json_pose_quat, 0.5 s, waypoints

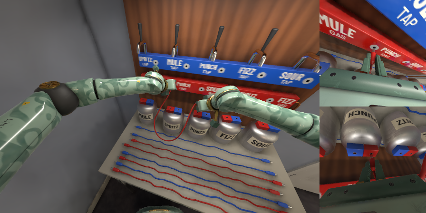R 537 -223 213, 60 8 -80, -13 99 0, 14. L 646 -73 271, 70 -45 -56, -29 -89 35, 14. Base. Camera 137 -2 613, 72 -1 -69, -2 -100 0
{"right": {"position": [0.537, -0.223, 0.213], "rotation": [0.319, -0.062, 0.945, 0.024], "gripper": 0.014}, "left": {"position": [0.646, -0.073, 0.271], "rotation": [0.225, 0.881, -0.061, 0.411], "gripper": 0.014}, "base": [0.000, 0.000, 0.000]}

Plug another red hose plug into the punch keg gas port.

{"right": {"position": [0.536, -0.224, 0.200], "rotation": [0.320, -0.062, 0.945, 0.024], "gripper": 0.000}, "left": {"position": [0.659, -0.078, 0.272], "gripper": 0.001}, "base": [0.000, 0.000, 0.001]}
